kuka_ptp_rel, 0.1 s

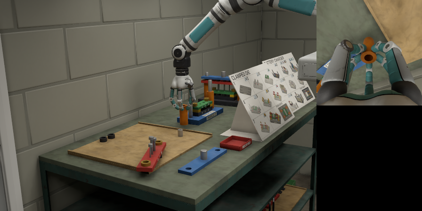R joints -7 63 68 0 48 8, 719 83 102, 0 0 -100, 100 -1 0, 31, tips 0 -24 146, 21 -7 145, 13 18 145, -14 19 146, -23 -8 146. Torso joints 863. Base. Camera -250 1588 544, 58 -78 -23, -81 -59 -4

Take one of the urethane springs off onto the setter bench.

PTP_REL {A1 -0.02, A2 0.13, A3 -0.12, A4 0.00, A5 -0.01, A6 0.02}
GRIP(16.3)
